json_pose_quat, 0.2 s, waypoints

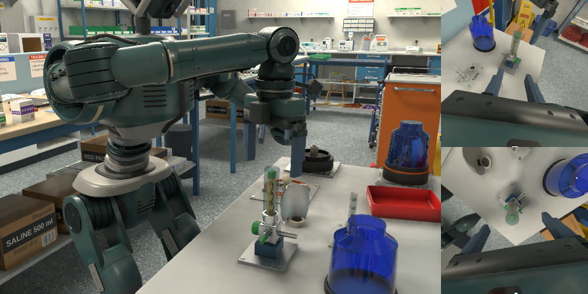R 484 -106 196, 0 -1 -100, 97 -24 0, 110. L 399 40 198, 38 -72 -59, -88 -47 0, 45. Base. Camera 875 -748 433, -60 75 -27, 78 62 0
{"right": {"position": [0.484, -0.106, 0.196], "rotation": [0.003, 0.787, 0.617, -0.003], "gripper": 0.110}, "left": {"position": [0.399, 0.040, 0.198], "rotation": [0.236, 0.763, -0.459, 0.390], "gripper": 0.045}, "base": [0.000, 0.000, 0.000]}

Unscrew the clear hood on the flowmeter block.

{"right": {"position": [0.485, -0.105, 0.166], "rotation": [0.000, 0.784, 0.621, -0.002]}}
